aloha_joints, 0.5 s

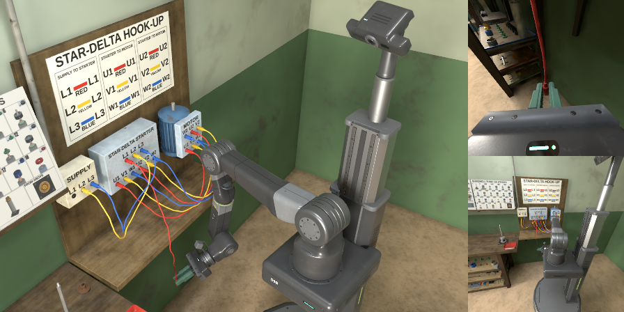R joints 93 97 72 102 62 10, 239 -463 543, 84 -32 -43, -34 -94 3, 11. Torso joints 437. Base. Camera 939 465 1903, -60 -56 -57, -68 73 0
[1.629, 1.693, 1.259, 1.787, 1.080, 0.168, 0.10, 0.437, 0.000, 0.000, 0.000]

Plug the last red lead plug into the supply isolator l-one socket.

[1.701, 1.422, 1.630, 1.699, 1.027, -0.163, 0.00, 0.437, 0.000, 0.000, 0.000]
